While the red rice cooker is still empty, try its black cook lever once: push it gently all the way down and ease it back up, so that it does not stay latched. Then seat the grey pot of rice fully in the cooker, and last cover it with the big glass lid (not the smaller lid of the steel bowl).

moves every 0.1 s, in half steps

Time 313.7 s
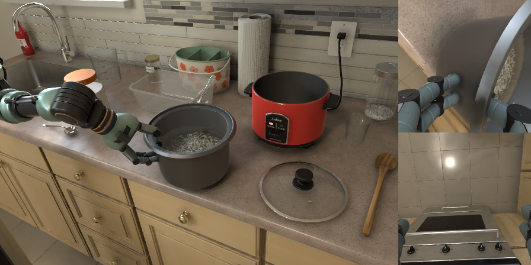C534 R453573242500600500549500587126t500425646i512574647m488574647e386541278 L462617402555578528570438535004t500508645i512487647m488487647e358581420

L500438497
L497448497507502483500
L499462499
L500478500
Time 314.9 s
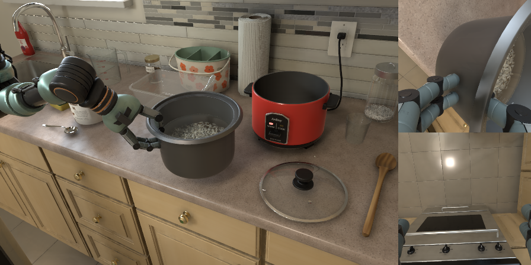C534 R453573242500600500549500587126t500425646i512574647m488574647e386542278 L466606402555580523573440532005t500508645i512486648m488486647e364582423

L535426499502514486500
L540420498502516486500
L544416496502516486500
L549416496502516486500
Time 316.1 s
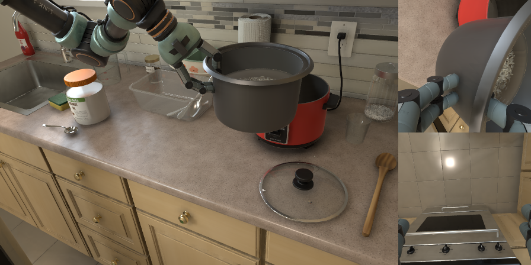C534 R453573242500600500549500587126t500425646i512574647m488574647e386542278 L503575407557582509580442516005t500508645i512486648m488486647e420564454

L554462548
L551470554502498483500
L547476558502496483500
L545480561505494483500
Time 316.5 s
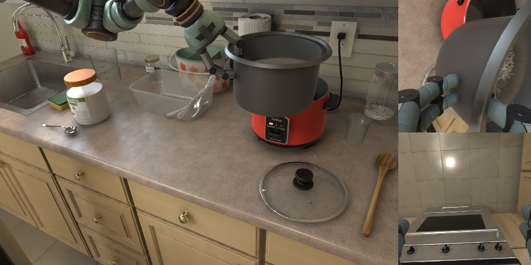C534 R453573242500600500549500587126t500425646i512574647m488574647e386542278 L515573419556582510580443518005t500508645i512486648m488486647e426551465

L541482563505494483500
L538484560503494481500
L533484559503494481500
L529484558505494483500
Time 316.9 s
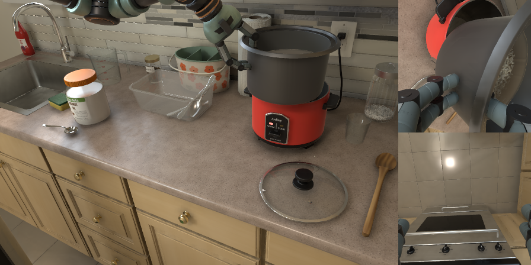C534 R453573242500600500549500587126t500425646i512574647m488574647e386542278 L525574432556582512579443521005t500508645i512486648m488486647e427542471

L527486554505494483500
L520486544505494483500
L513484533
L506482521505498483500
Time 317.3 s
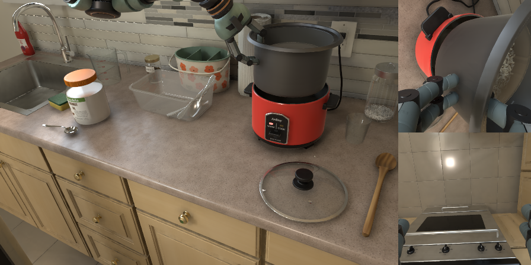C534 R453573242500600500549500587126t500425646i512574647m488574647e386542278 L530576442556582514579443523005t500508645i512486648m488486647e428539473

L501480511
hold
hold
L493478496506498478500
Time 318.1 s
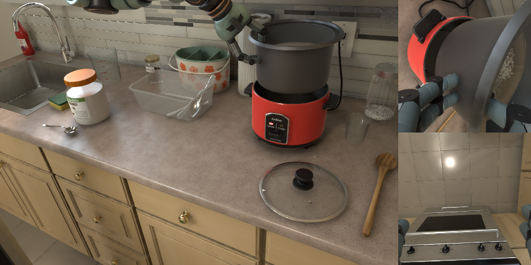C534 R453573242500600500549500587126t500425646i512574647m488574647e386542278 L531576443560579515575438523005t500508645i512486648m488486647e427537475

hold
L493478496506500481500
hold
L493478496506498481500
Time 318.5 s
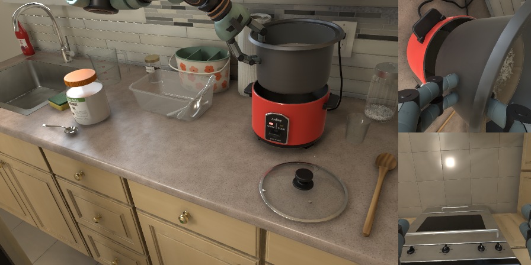C534 R453573242500600500549500587126t500425646i512574647m488574647e386542278 L531576443560578515575438522005t500508645i512486648m488486647e426537475

hold
hold
hold
L491480498504500480500
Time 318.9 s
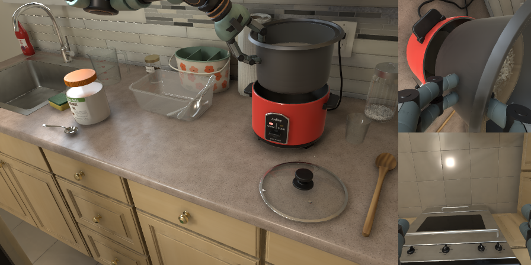C534 R453573242500600500549500587126t500425646i512574647m488574647e386542278 L531576443561578516575437523005t500508645i512486648m488486647e426537475

L491482498505500483500
L490486496
L490496496503500487500
L489508498
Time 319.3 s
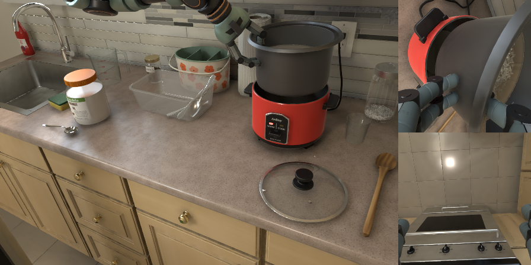C534 R453573242500600500549500587126t500425646i512574647m488574647e386542278 L531578443560579515575438523005t500508645i512486648m488486647e426538475

L489520498
L490528496
L493530496503500484500
L491530498
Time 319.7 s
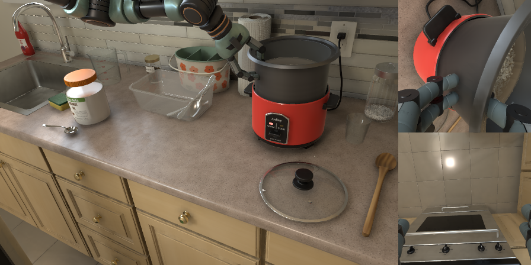C534 R453573242500600500549500587126t500425646i512574647m488574647e386542278 L531589443559579514576439523005t500508645i512486648m488486647e424544472

L491526498
L493518496506498484500
L494508498505498488500
L496498499502500491500
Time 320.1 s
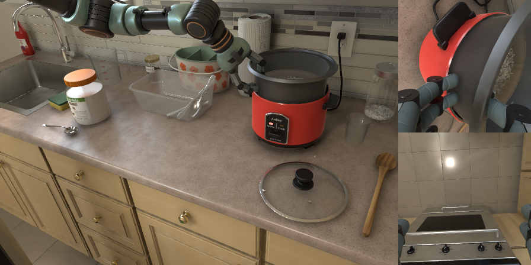C534 R453573242500600500549500587126t500425646i512574647m488574647e386542278 L531597443557581515577441524005t500508645i512486648m488486647e423550468

L496488499500500497500
L497484497499500501500
L499482499499500504500
L497482497498500506500
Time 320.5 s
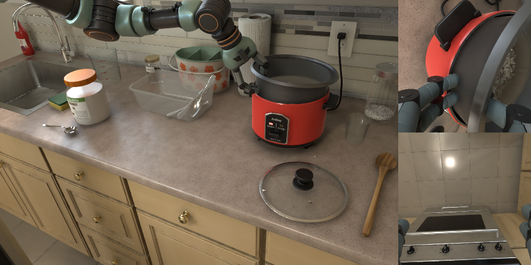C534 R453573242500600500549500587126t500425646i512574647m488574647e386542278 L532598443547588511584452525003t500507644i512486648m488486647e427551464

L496480496499500504500
L496482496500500500500
L496484496500500497500
hold
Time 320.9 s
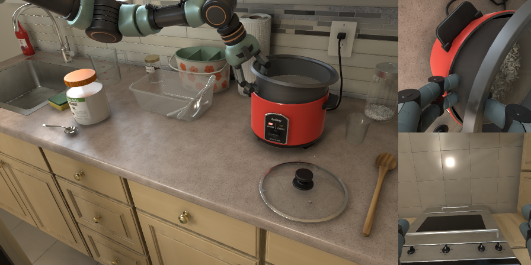C534 R452573242500600500549500587126t500425646i512574647m488574647e386542278 L532598443541591510587458526002t500506644i512487648m488487647e430551461

hold
hold
L494484495
hold
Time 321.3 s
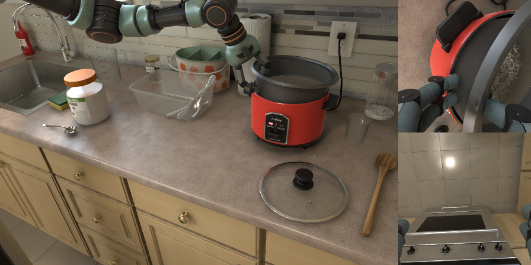C534 R453573242500600500549500587126t500425646i512574647m488574647e386542278 L532598443541591510587458526002t500506644i512487648m488487647e430551460

hold
hold
hold
hold
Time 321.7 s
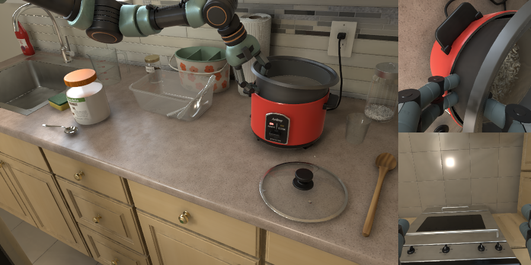C534 R453573242500600500549500587126t500425646i512574647m488574647e386542278 L532598443541591510587458526002t500506644i512487648m488487647e430551460

hold
hold
hold
hold
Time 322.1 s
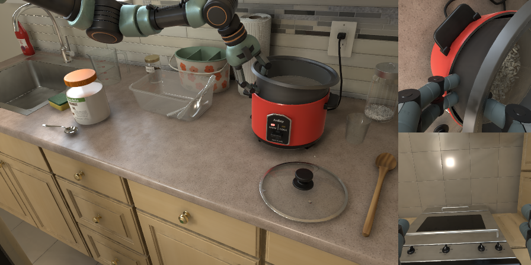C534 R453573242500600500549500587126t500425646i512574647m488574647e386542278 L532598443541591510587458526002t500506644i512487648m488487647e431551460

hold
hold
hold
hold
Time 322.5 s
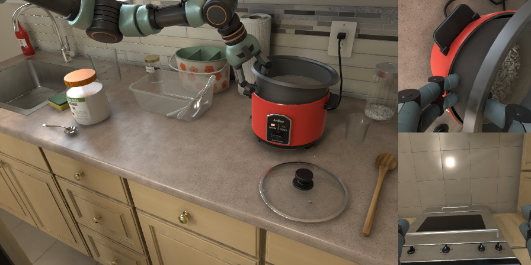C534 R453573242500600500549500587126t500425646i512574647m488574647e386542278 L532598443541591509587458526002t500506644i512487648m488487647e431551460

hold
hold
hold
hold
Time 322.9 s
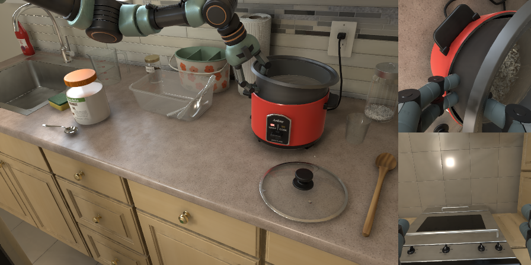C534 R453573242500600500549500587126t500425646i512574647m488574647e386542278 L532598443541591509587458526002t500506644i512487648m488487647e431551460

hold
hold
hold
hold
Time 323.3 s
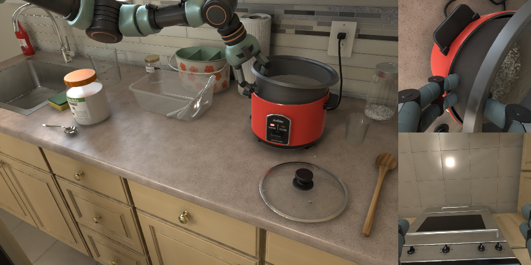C534 R453573242500600500549500587126t500425646i512574647m488574647e386542278 L532598443541591509587458526002t500506644i512487648m488487647e430551460

hold
hold
hold
hold
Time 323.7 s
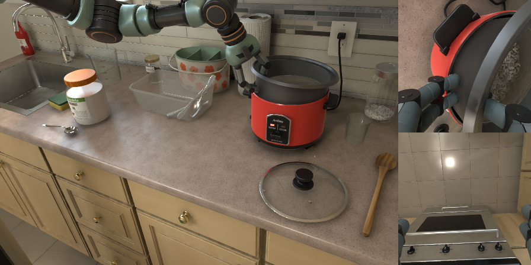C534 R453573242500600500549500587126t500425646i512574647m488574647e386542278 L532598443541591509587458526002t500506644i512487648m488487647e430551460

hold
hold
hold
hold
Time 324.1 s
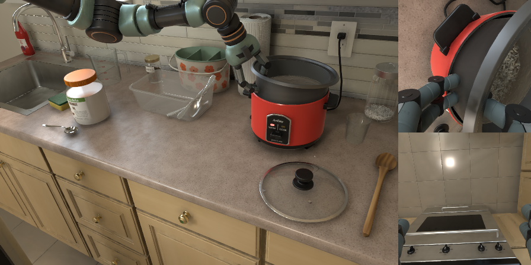C534 R453573242500600500549500587126t500425646i512574647m488574647e386542278 L532598443541591509587458526002t500506644i512487648m488487647e430551460

hold
hold
hold
hold
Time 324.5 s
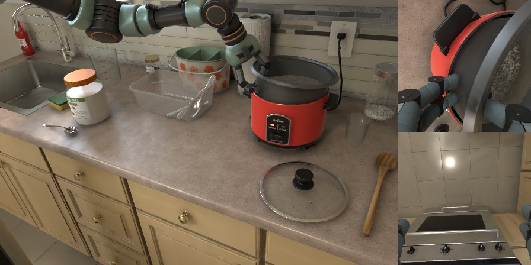C534 R453573242500600500549500587126t500425646i512574647m488574647e386542278 L532598443541591509587458526002t500506644i512487648m488487647e430551460

hold
hold
hold
hold
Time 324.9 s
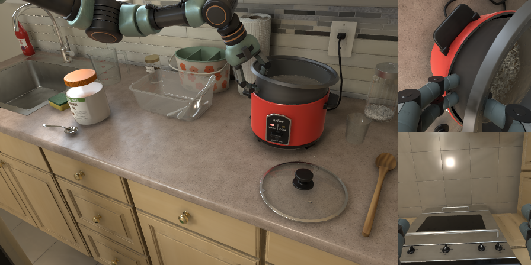C534 R453573242500600500549500587126t500425646i512574647m488574647e386542278 L532598443541591509587458526002t500506644i512487648m488487647e430551460

hold
hold
hold
hold
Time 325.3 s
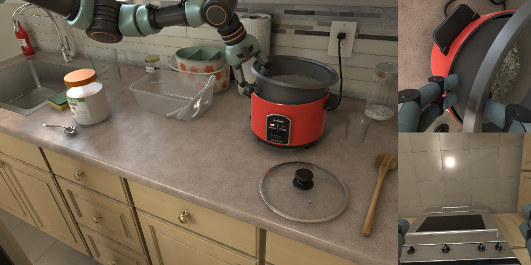C534 R453573242500600500549500587126t500425646i512574647m488574647e386542278 L532598443541591509587458526002t500506644i512487648m488487647e430551460

hold
hold
hold
hold
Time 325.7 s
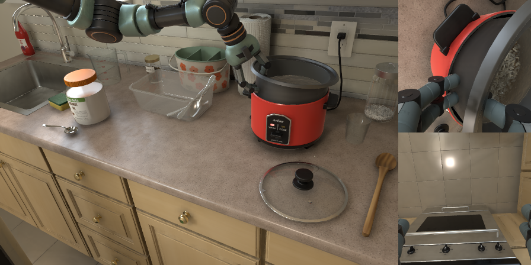C534 R453573242500600500549500587126t500425646i512574647m488574647e386542278 L532598443541591509587458526002t500506644i512487648m488487647e430551460

hold
hold
hold
hold
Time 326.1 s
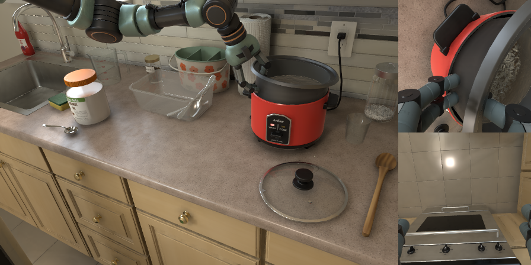C534 R453573242500600500549500587126t500425646i512574647m488574647e386542278 L532598443541591509587458526002t500506644i512487648m488487647e431551460

hold
hold
hold
hold
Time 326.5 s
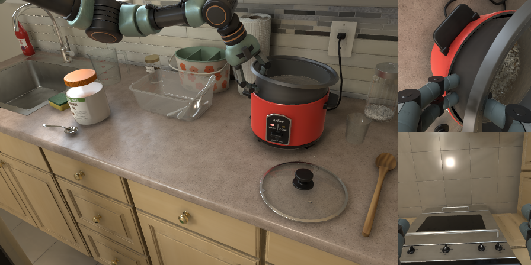C534 R453573242500600500549500587126t500425646i512574647m488574647e386542278 L532598443541591509587458526002t500506644i512487648m488487647e430551460

hold
hold
hold
hold
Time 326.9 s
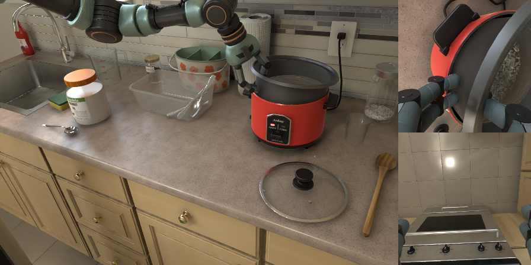C534 R453573242500600500549500587126t500425646i512574647m488574647e386542278 L532598443541591509587458526002t500506644i512487648m488487647e430551460

hold
hold
hold
hold
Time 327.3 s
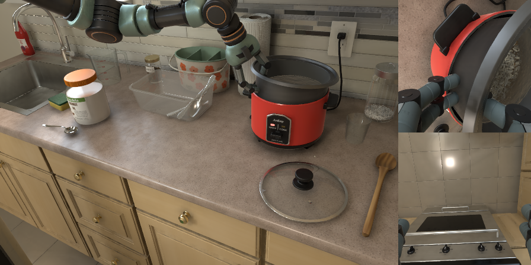C534 R453573242500600500549500587126t500425646i512574647m488574647e386542278 L532598443541591509587458526002t500506644i512487648m488487647e430551460

hold
hold
hold
hold
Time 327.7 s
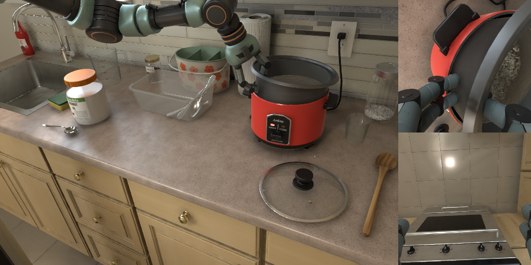C534 R453573242500600500549500587126t500425646i512574647m488574647e386542278 L532598443541591509587458526002t500506644i512487648m488487647e430551460

hold
hold
hold
hold
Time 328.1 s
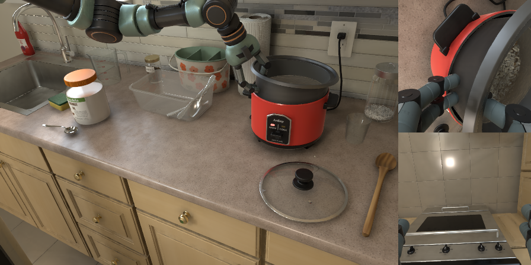C534 R453573242500600500549500587126t500425646i512574647m488574647e386542278 L532598443541591509587458526002t500506644i512487648m488487647e430551460

hold
hold
hold
hold
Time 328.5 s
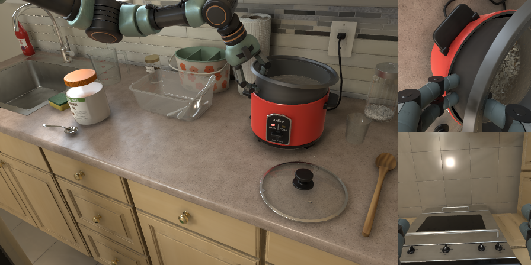C534 R453573242500600500549500587126t500425646i512574647m488574647e386542278 L532598443541591509587458526002t500506644i512487648m488487647e430551460

hold
hold
hold
hold
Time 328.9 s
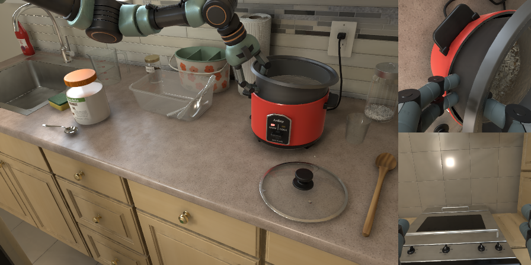C534 R453573242500600500549500587126t500425646i512574647m488574647e386542278 L532598443541591509587458526002t500506644i512487648m488487647e430551460

hold
hold
hold
hold
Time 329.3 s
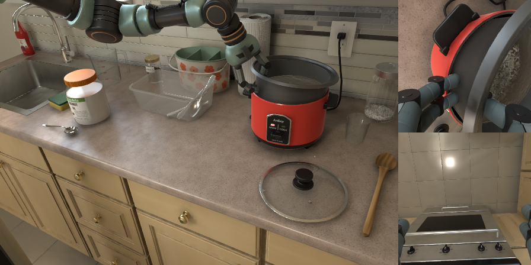C534 R453573242500600500549500587126t500425646i512574647m488574647e386542278 L532598443541591509587458526002t500506644i512487648m488487647e430551460

hold
hold
hold
hold
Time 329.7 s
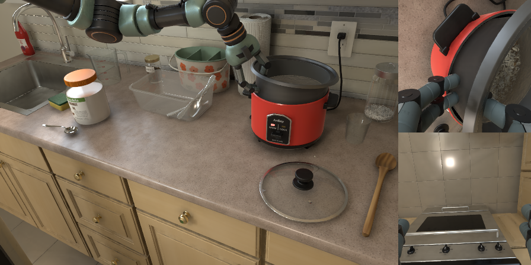C534 R453573242500600500549500587126t500425646i512574647m488574647e386542278 L532598443541591509587458526002t500506644i512487648m488487647e431551460

hold
hold
hold
hold
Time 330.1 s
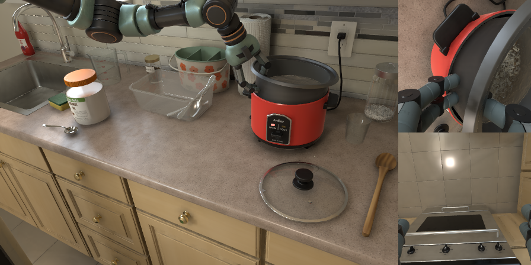C534 R453573242500600500549500587126t500425646i512574647m488574647e386542278 L532598443541591509587458526002t500506644i512487648m488487647e431551460

hold
hold
hold
hold
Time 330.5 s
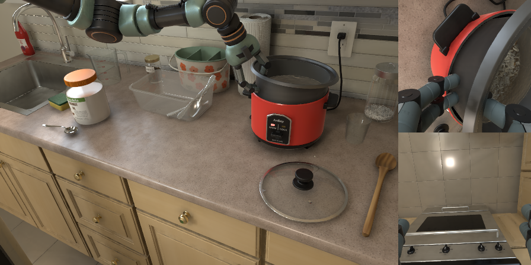C534 R453573242500600500549500587126t500425646i512574647m488574647e386542278 L532598443541591509587458526002t500506644i512487648m488487647e431551460

Lt500474483i500529485m500529486
L496486499t500479487i500524488m500524489
Lt500485491i500520491m500520492
L497500500498500506500t500490495i500513495m500513495
